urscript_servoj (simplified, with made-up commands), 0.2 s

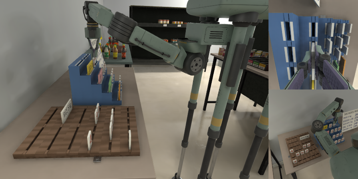R joints -20 114 81 83 67 101 23, 712 -230 203, 0 0 -100, -100 0 0, 5. Torso joints 597. Base. Camera 540 790 400, -6 -92 -38, -100 6 3
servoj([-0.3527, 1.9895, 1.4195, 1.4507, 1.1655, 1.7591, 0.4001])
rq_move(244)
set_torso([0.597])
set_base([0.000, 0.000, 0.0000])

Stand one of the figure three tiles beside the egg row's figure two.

servoj([-0.3561, 1.9796, 1.4266, 1.4647, 1.1730, 1.7473, 0.3955])
rq_move(255)
set_base([0.000, 0.000, 0.0001])
